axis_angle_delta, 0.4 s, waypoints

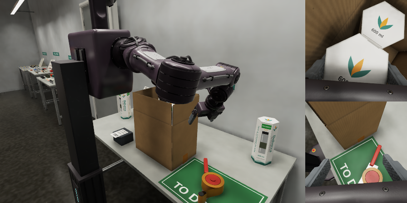R 335 -349 372, 23 54 -81, 90 -43 -3, 101. L 490 -18 308, 23 -39 -89, -87 -50 0, 93. Base. Camera -332 -780 725, 62 72 -32, 75 -66 -3

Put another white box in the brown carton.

right position: 0.0 0.0 0.0; rotation: 0.94 -0.12 0.31 0.1
left position: 0.0 0.0 -4.5; rotation: 0.62 0.70 -0.35 0.2; gripper: 8.3
base: 0.0 0.0 0.0
